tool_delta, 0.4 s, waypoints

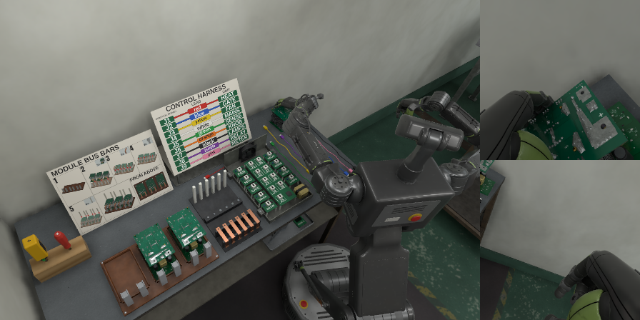R 798 1101 1167, -1 100 1, -31 -1 95, 12, tips 15 28 124, 15 66 125, 7 43 74, -10 41 66, -22 39 60. L 313 1267 1357, -10 99 13, 60 17 -78, 96, tips 16 5 124, 21 -112 120, 4 -107 125, -13 -109 120, -28 -102 104. Base. Camera 1339, 4 78 63, 100 -5 0

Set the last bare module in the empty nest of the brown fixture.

R501500500500500500499t500500500i500500500m500499499l500500500 L500498491499500501489t498461500i500524505m501519501r501510503l499498498 B500500500
